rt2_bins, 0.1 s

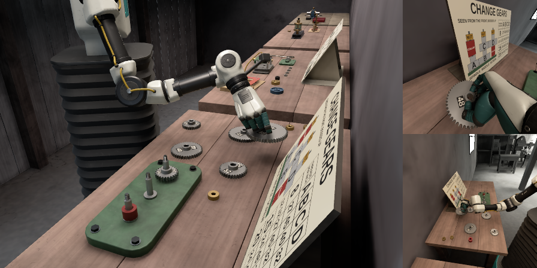R 498 -471 952, 44 0 -90, -1 -100 0, 13, tips 17 27 107, 17 65 109, 6 45 63, -10 43 56, -22 42 51. Base. Camera 259 -1296 1354, 5 90 -44, 100 -7 -3

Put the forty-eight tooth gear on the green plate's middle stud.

0 123 120 135 127 128 119 255 128 128 128 128 128 128 128 128 128 128 128 128 128 128 128 128 128 128
